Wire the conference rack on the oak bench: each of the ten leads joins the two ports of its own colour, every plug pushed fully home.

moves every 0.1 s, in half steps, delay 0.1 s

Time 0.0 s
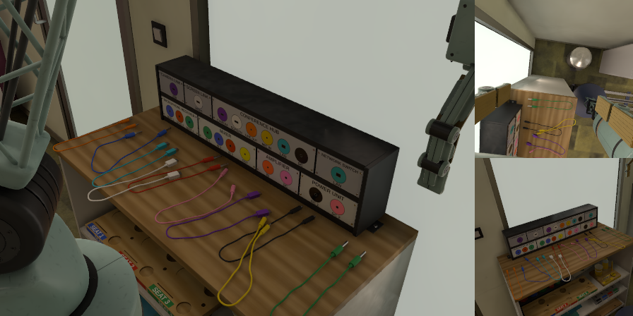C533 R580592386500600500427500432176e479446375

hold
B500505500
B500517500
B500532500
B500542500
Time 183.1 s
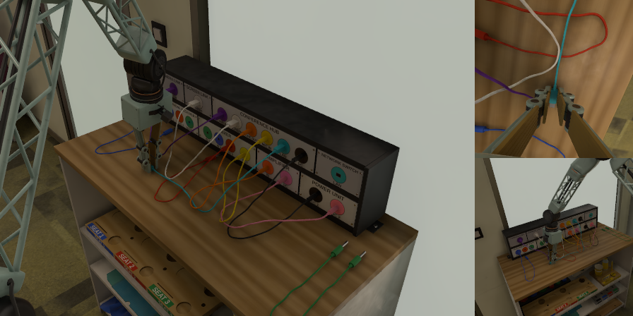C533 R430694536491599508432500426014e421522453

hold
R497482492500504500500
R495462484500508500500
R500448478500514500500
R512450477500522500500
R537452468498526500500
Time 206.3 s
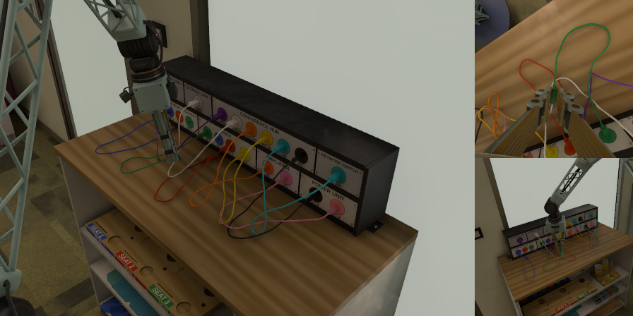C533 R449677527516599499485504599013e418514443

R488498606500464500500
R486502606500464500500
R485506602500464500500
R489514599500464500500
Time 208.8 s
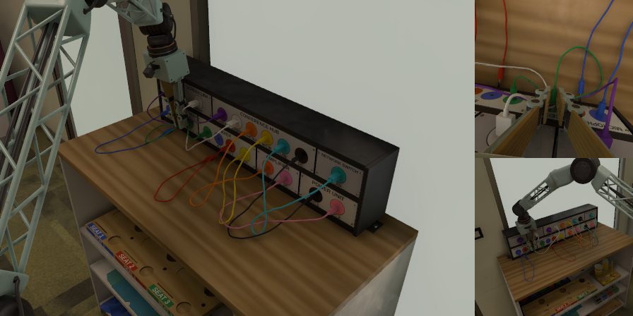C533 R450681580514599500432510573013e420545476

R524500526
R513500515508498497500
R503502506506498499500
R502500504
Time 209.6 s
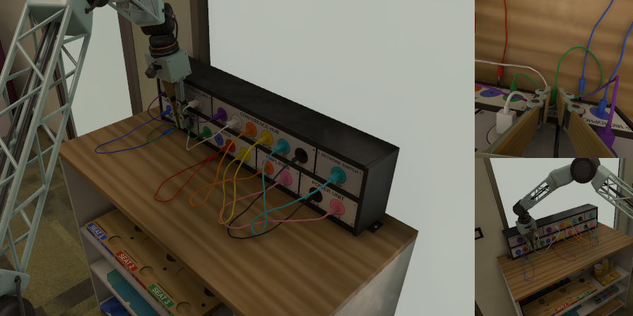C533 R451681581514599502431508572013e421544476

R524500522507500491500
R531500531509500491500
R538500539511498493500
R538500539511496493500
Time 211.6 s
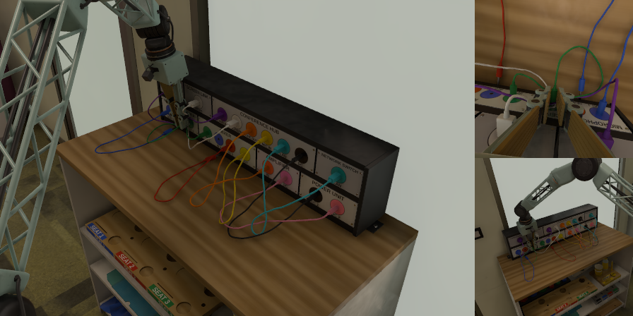C533 R450682579517598505432508572013e419541473

R452502454
R451500452
R445500447
R441500443
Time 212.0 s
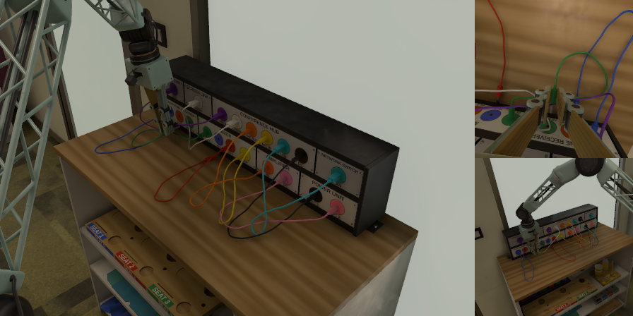C533 R438682569515599503431509572013e413536469

R441498447
R447500451
R449500452
R452500454
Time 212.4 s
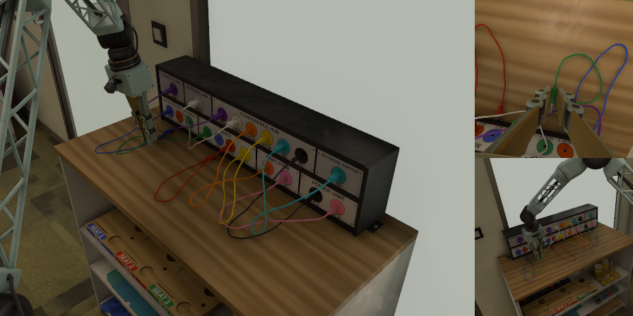C533 R426682557516599503432509572013e407528462

R449498452
R452500454
R458500460
R467502469
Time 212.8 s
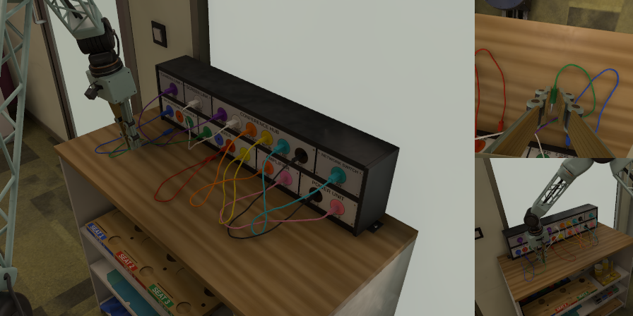C533 R415682547516599503432509572013e401522456

R482498484
hold
hold
hold
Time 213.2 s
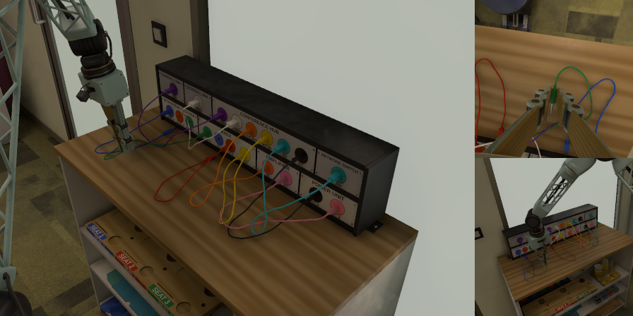C533 R412682544515599502432509572013e398520454

R511498515502500498500
R525492534504500496500
R541488554505500493500
R555486569509498491500
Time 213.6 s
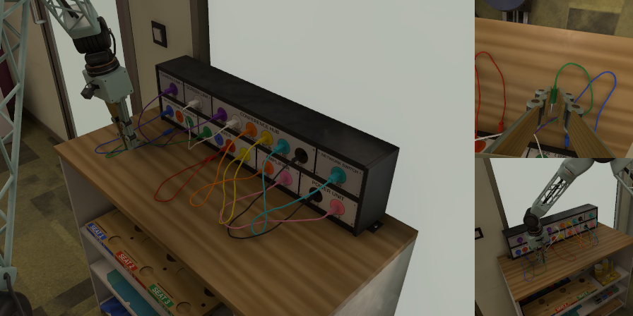C533 R415681549516599503432509573013e399522455

R561486579511498489500
R561486579513498489500
R557488569511498489500
R552494558509498491500
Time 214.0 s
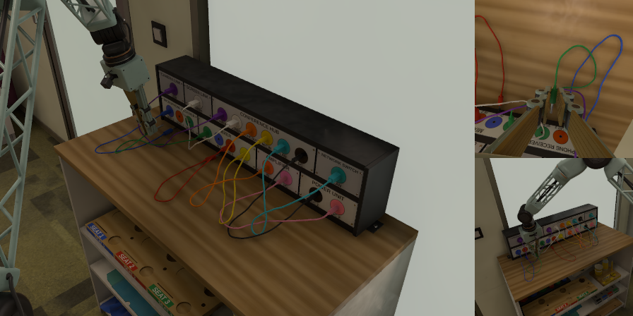C533 R429678566522597508432510572013e404527461

R547500550507498493500
R548502544507500493500
R545506532
R542508518506498495500
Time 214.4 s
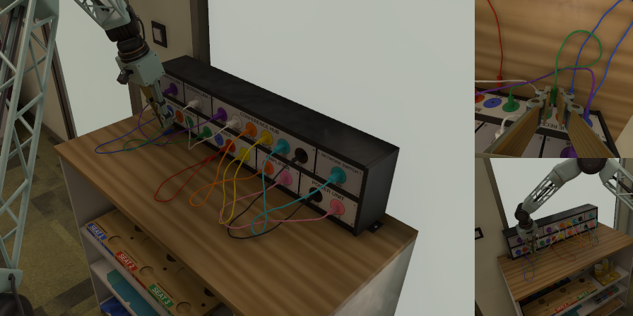C533 R439678576526596511432510573013e408532467

R534512499
R527516483
R524516474
R524516472
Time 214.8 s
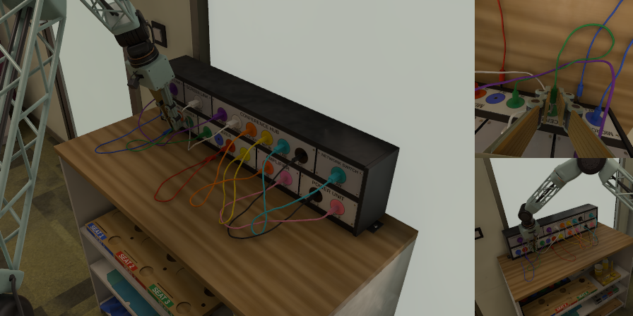C533 R446681575527595514431509572013e412533467

R524516474
R520514476
R500506474494502505500
R476496474491502509500
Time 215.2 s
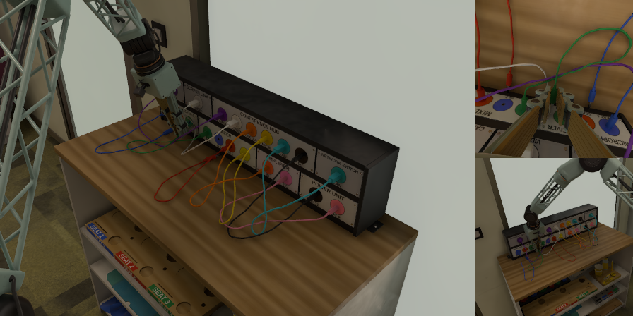C533 R451684569527595513431509572013e414532465

R463492495487502511500
R466494519485502513500
R473496531485502513500
R481496530491502511500
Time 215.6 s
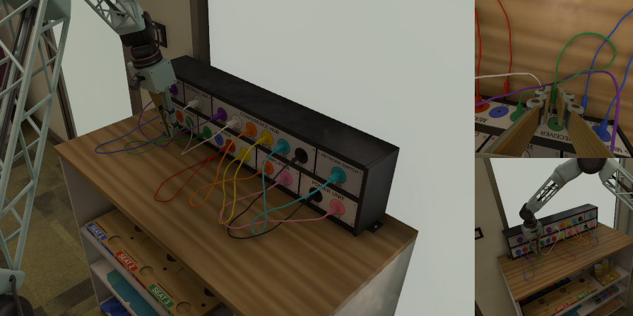C533 R444682569519598504432510572013e414533467

R490498521497500506500
R497500506
R500500500502500502500
R500500500
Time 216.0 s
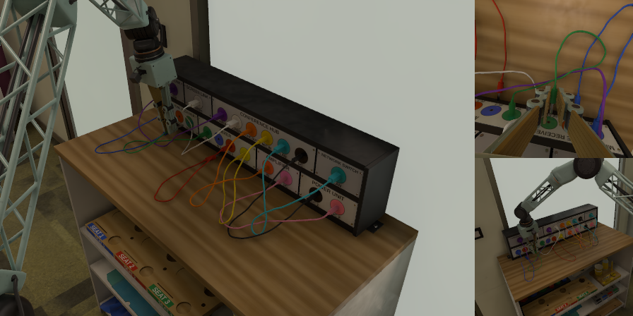C533 R442682573515599501431510572013e415538471

hold
R502500502
R515498513
R526498522500502500500
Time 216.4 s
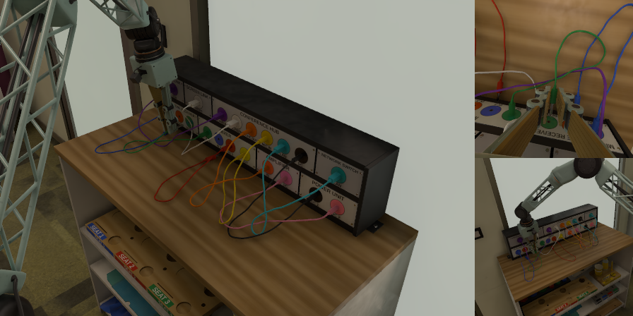C533 R442682573515599502432509572013e415538471

R522500518
R513500511
R507500507
R507500507
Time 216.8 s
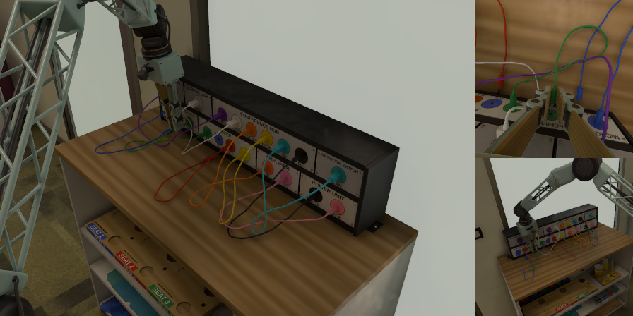C533 R447682576514599501432509573013e418541473

R511500511502500498500
R515500515
R518502516502500498500
R520502518
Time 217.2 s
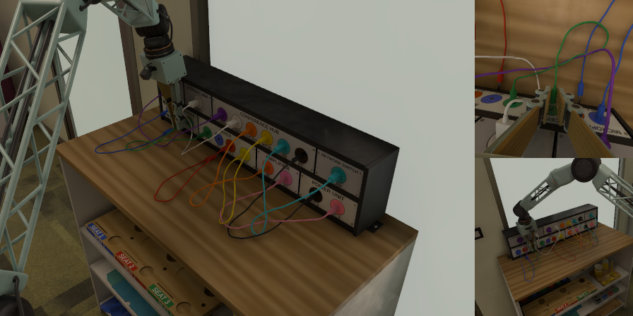C533 R449682579515599501432509573013e419542474

R524502524
R524500524506498497500
R529502529508498495500
R533502533509498493500
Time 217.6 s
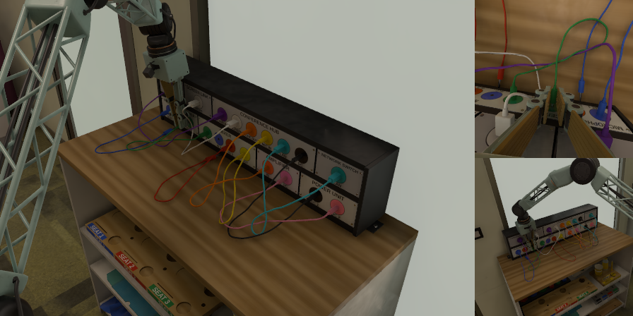C533 R450681580515599500433510573013e420545476

R531502533
R524502526
R509502511508498495500
R498502500504500498500
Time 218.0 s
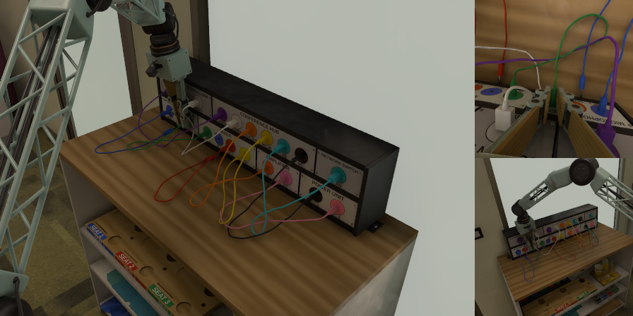C533 R452681582515599500432510573013e421547477

R498502498
R500502498502500498500
hold
hold
R500502498500500500511
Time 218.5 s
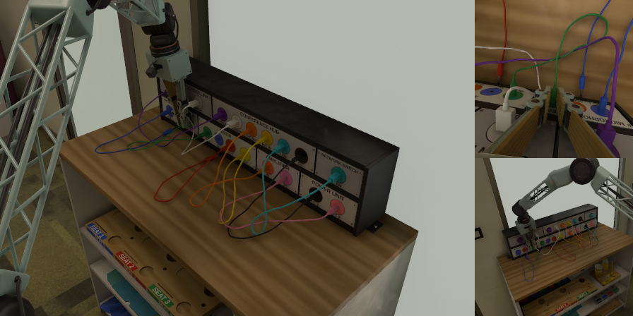C533 R452681582515599501432509573013e421545477

R500502498
hold
hold
R496492496502500498500
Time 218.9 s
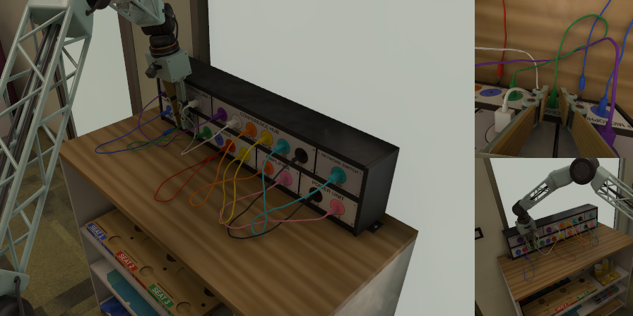C533 R452682581515599501432509573024e421545476

R487476489506498497500
R465466489512494495506
R439472496519490492500
R420494507525486490500
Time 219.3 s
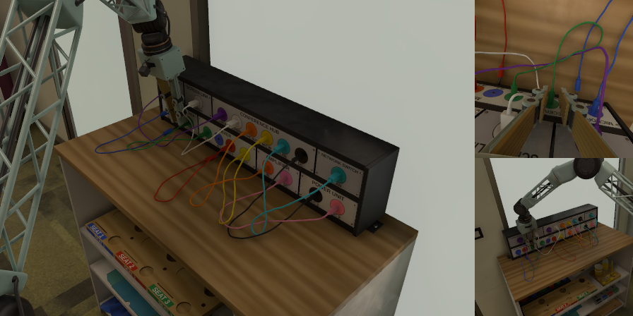C533 R447677580517598508430506571029e417539472

R419514519525486488500
R442530525519490492500
R476538522
R501526512
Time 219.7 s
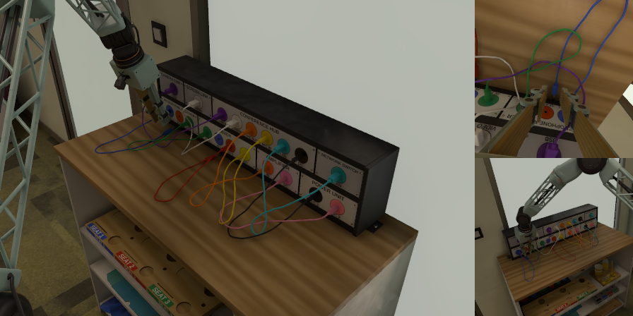C533 R432681584523594525425501566030e406532467

R503514508
hold
hold
hold
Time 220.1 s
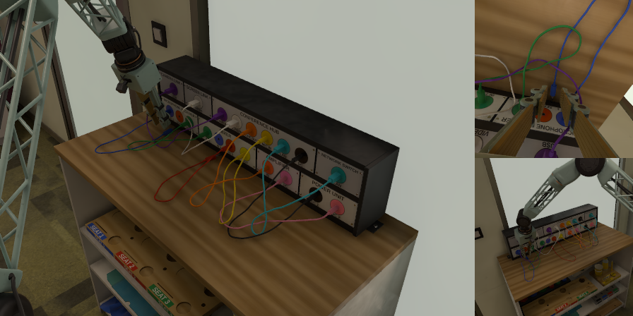C533 R432684585523594525425500566030e406534469

R504514502500500500497
R507528505
R509538507
R509538507
R509534507
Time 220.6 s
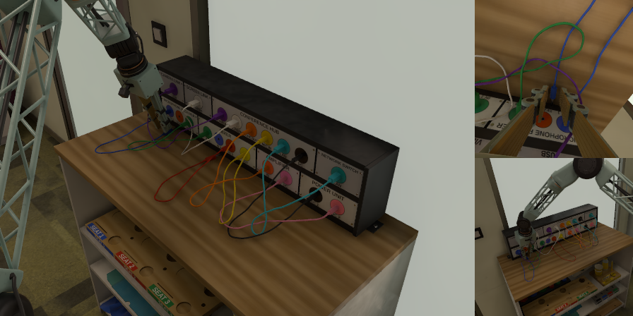C533 R434689586523594525425501566027e407537471

R507524505
R502508502
hold
hold
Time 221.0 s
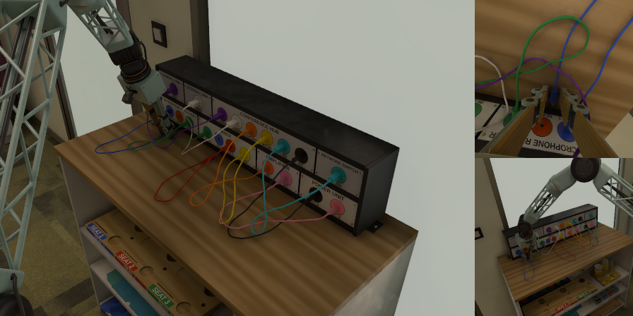C533 R435693587522594525425500566027e408540474

R500504500500500500473
hold
hold
R500502500500500498500
hold
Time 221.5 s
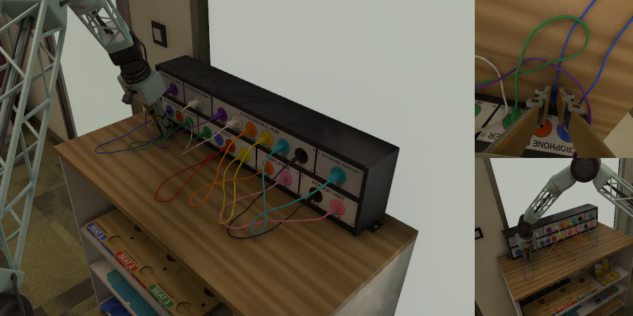C533 R435694587522594525425500566014e408540474

hold
hold
hold
R495486492
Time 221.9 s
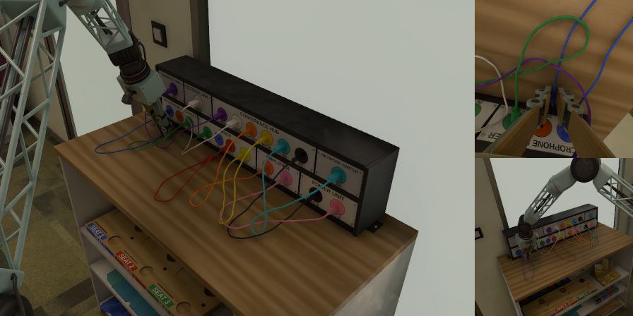C533 R435694587523594525425500566013e408540474

R488466483
R479442470498500498500
R476432456496502496500
R479430442491504493500
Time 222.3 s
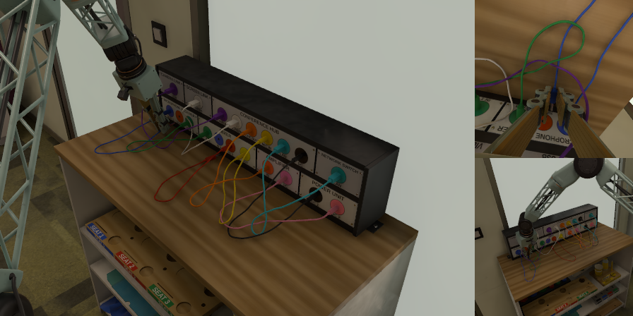C533 R432687584523594526424501565013e406535469

R486434431487506489500
R503454419483508488500
R518474408483508488500
R524488409485506487500
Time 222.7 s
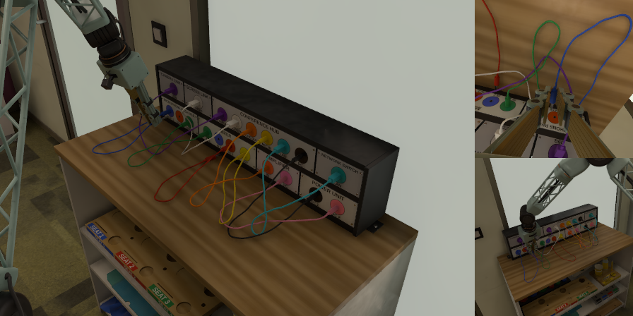C533 R430673569531593519427510568013e401524458

R525494417487506489500
R520498438487506491500
R514500459489504493500
R506502479
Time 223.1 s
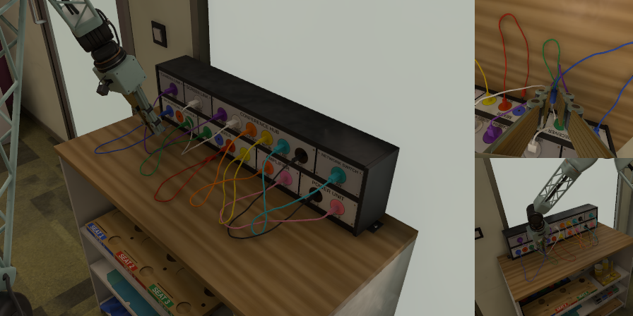C533 R435672551538592512430520569013e400518451

hold
R500500500
hold
R504500502
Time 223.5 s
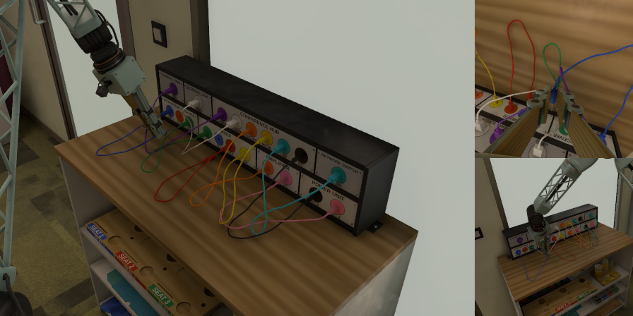C533 R435672549540591508432523569013e400518451

R517506506498500498500
R533510513496502496500
R555514513495504494500
R577512507493504493500
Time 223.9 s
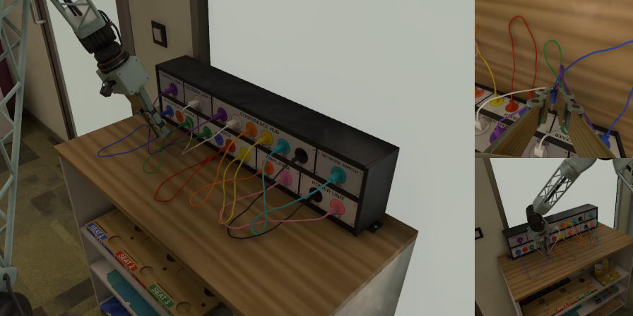C533 R439673550541591506432525569013e402520454

R590510492493504491500
R591510480493504489500
R580522477
R565536482497500494500
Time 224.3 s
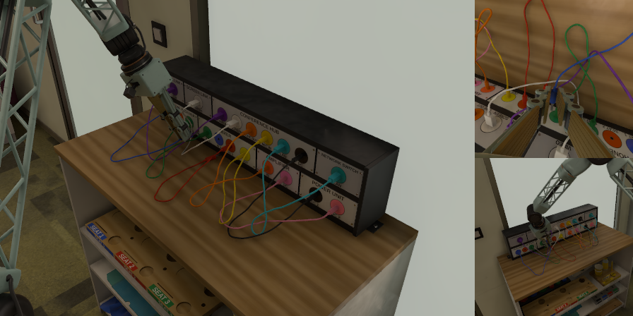C533 R457675549545589500436532570013e410525458

R546532496
R529520507
R515506507
hold
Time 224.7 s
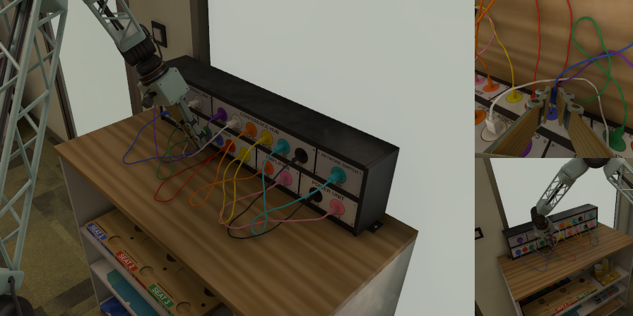C533 R468682547547588498437535569013e415528462

hold
R498502500
hold
hold
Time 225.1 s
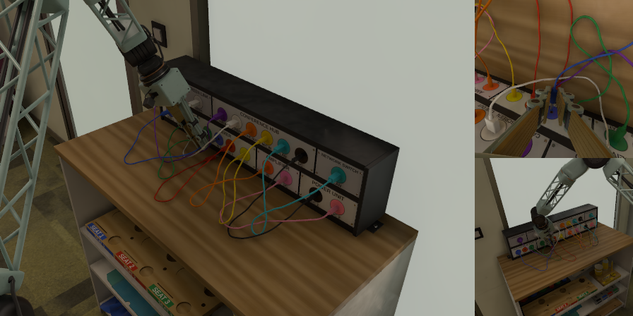C533 R469682548547588499437535569013e415528462

R504500504
R509500507
R509502507
R507502507
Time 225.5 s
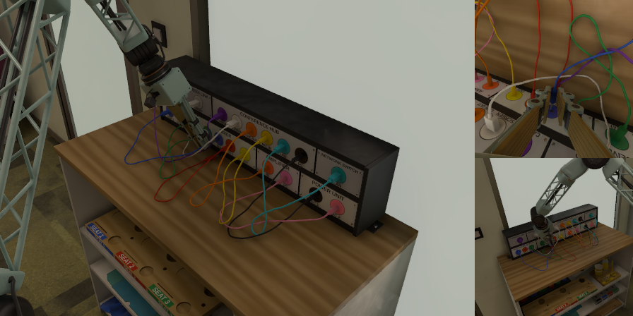C533 R470682549547588498437535569013e416529462

R511500511
R517500514
R520502518502498498500
R520502518504498496500
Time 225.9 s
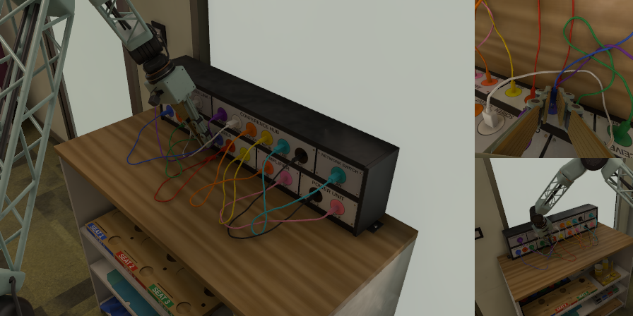C533 R472682551547588498437535569013e417531464

R522500520
R522500522504498498500
R529500527506496495500
R529500527508496495500
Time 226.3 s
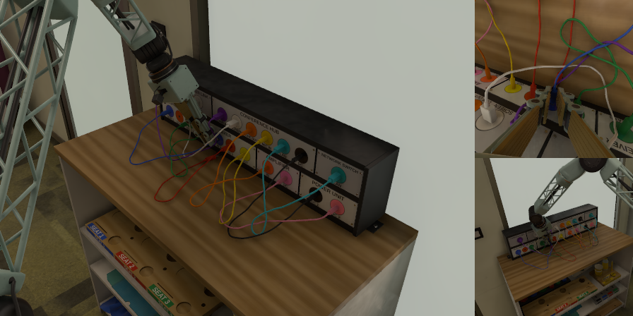C533 R475682553547588498437535569013e419533465

R524500524508496495500
R520500520
R509500509504498496500
R498500498502500500500
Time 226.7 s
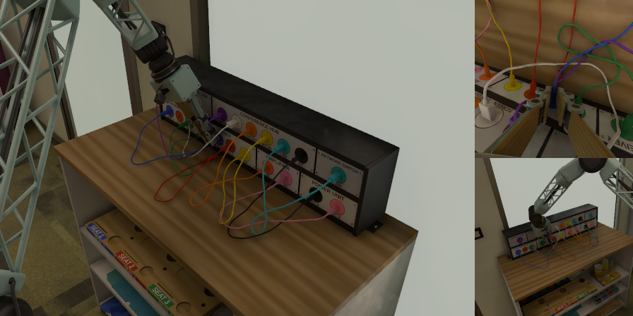C533 R476682554547588498437535569013e419533466

R496500496
hold
hold
R500500498498500500511
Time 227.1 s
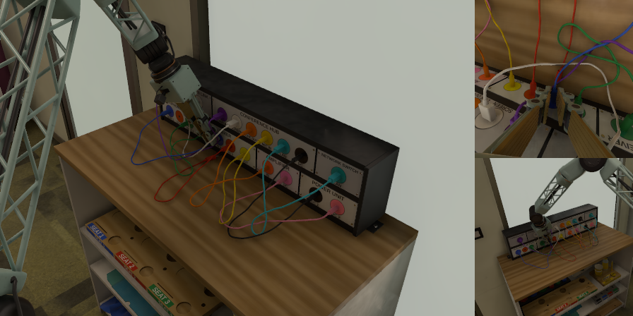C533 R476682554547588499437534569013e419532465

hold
hold
hold
R496492498
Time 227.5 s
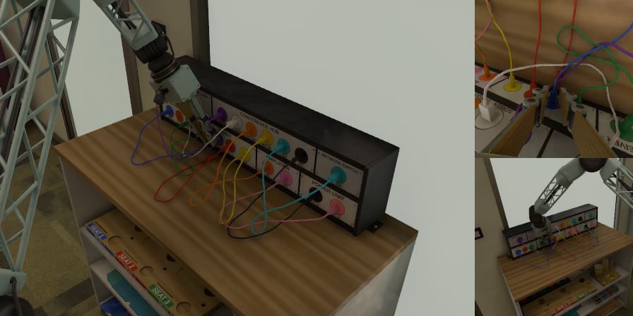C533 R475682554547588499436535569024e419532465

R486478497
R471458495
R459440492
R450434484501502506493
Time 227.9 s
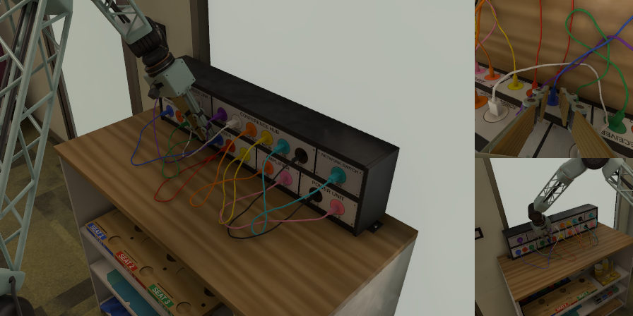C533 R471675553547588499436535569024e417529462

R443444475502504520500
R446474457501504530500
R450512440501504532500
R452540432501504532500
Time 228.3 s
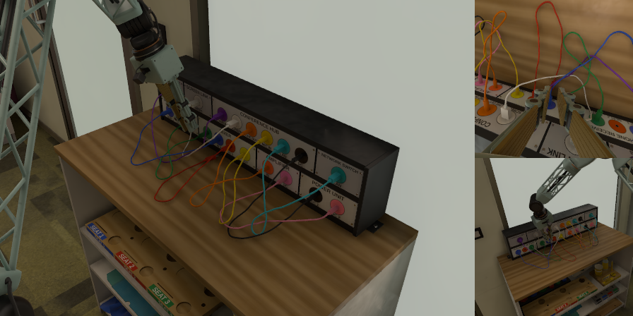C533 R459666546534594500434524571017e414520452

R455552428501504532500
R461554429501504530500
R466552437500504526500
R473544450500504522500
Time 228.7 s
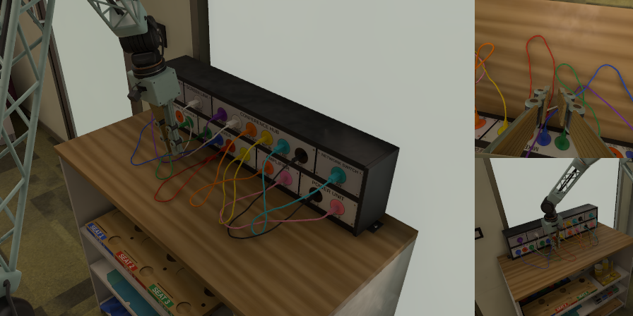C533 R449677531515599502432509573017e418514444

R485536467500502520500
R495524484499502516500
hold
hold
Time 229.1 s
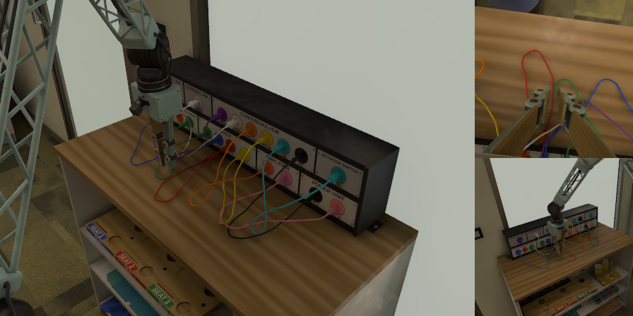C533 R446684525504600503433500574017e422514443

hold
hold
R502514500
R506528499
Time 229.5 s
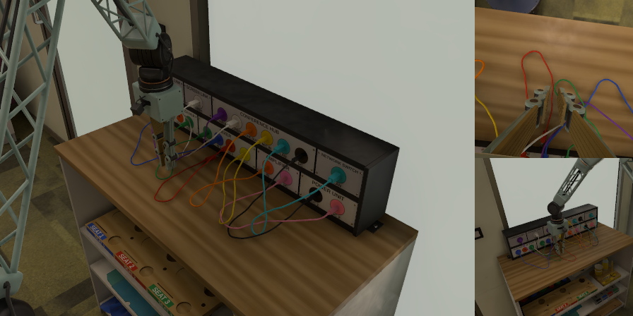C533 R446684525503600502433500574017e423515443

R508542501
R508544501
R506538501
R502524500
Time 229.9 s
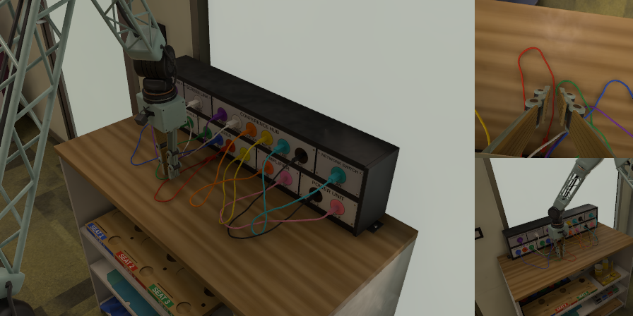C533 R448693525503600502433500574017e425519448

R500510498
R500508498500500500483
R500508498
hold
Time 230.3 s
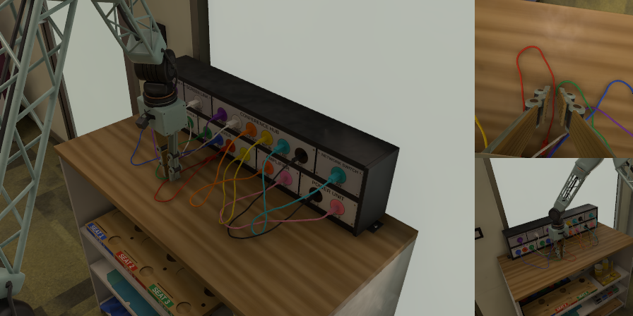C533 R448694525503600503433500574017e425519449

hold
hold
hold
hold
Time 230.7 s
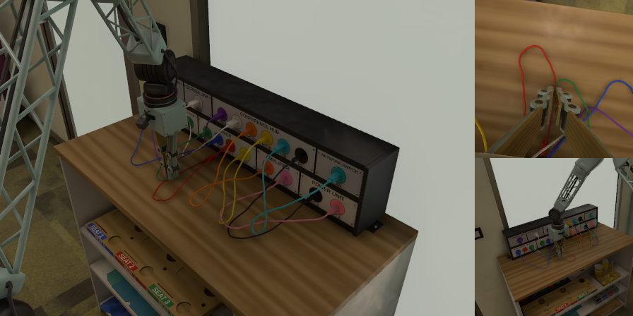C533 R448694525503600503433500574003e425520449

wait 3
R497500486
R493494470
R490492453
R484496439
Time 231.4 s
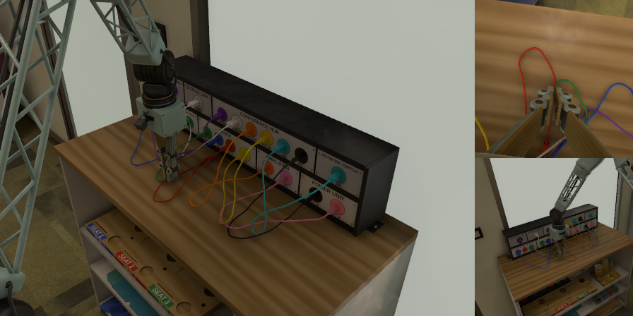C533 R447694523503600503433500574003e425518447

R481502427
R480508415
R477510404
R504494518506500499505
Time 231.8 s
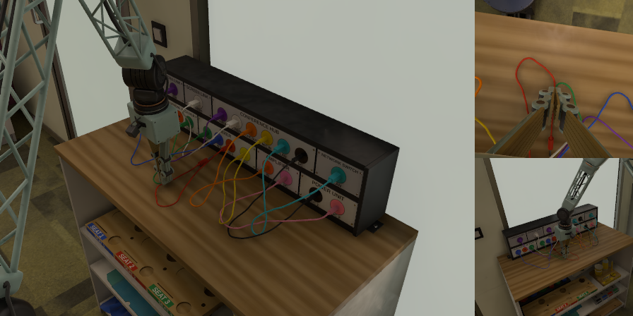C533 R444692513504600507433498574000e423513441

R502488522
hold
hold
hold
